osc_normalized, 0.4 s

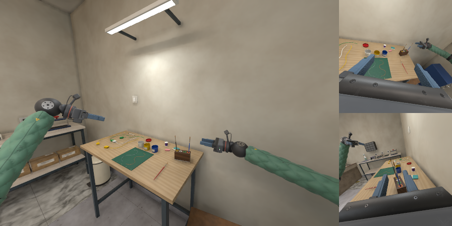R 738 -460 170, 72 69 1, 69 -72 0, 40. L 856 139 344, 25 -90 -36, -94 -31 13, 110. Camera 148 -32 492, 93 -31 -19, -32 -95 0

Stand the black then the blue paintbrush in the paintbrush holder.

[-0.011, -0.016, 0.008, 0.000, 0.000, -0.001, 0.26, 0.005, -0.006, -0.004, 0.000, 0.000, -0.001, -1.00]
